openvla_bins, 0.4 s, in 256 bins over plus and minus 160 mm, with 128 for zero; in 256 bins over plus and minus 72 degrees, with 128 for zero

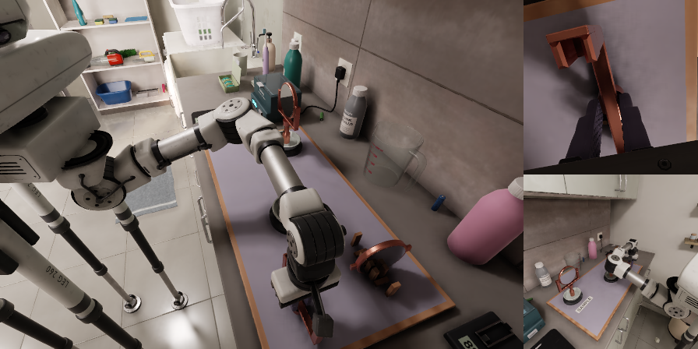R 77 253 502, 1 74 68, -94 24 -25, 19. Base. Camera 572, -1 -74 -67

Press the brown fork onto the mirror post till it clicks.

128 121 123 128 128 128 0 128 128 128
